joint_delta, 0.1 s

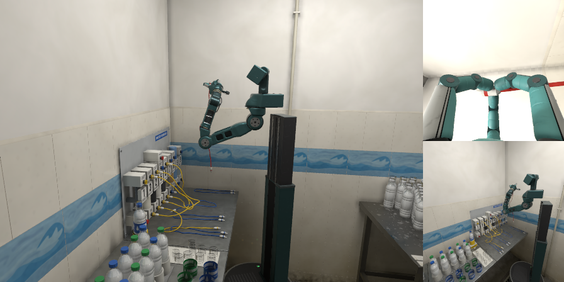R joints 17 60 139 -84 -49 -143, 310 -292 868, 14 -96 26, 72 -9 -69, 10, tips 0 -9 134, 9 5 135, -18 10 136. Torso joints 827. Base. Camera 711 1593 849, -21 -96 -20, -98 21 1

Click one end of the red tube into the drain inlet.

R492501500491495501490t500512489i481489482m527485480
